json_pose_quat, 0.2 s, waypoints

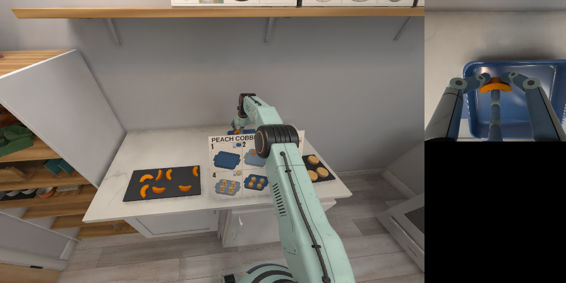R 752 -33 67, 24 0 -97, -48 -87 -12, 24, tips 0 -19 147, 18 10 147, -18 11 147. Base. Camera 52 203 656, 72 -7 -69, -9 -100 0
{"arm": {"position": [0.752, -0.033, 0.067], "rotation": [0.032, -0.959, 0.256, -0.118], "gripper": 0.024, "thumb": [0.000, -0.019, 0.147], "index": [0.018, 0.010, 0.147], "middle": [-0.018, 0.011, 0.147]}, "base": [0.000, 0.000, 0.000]}

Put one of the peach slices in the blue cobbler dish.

{"arm": {"position": [0.752, -0.033, 0.063], "gripper": 0.009, "thumb": [0.000, -0.017, 0.146], "index": [0.015, 0.009, 0.146], "middle": [-0.013, 0.008, 0.145]}}
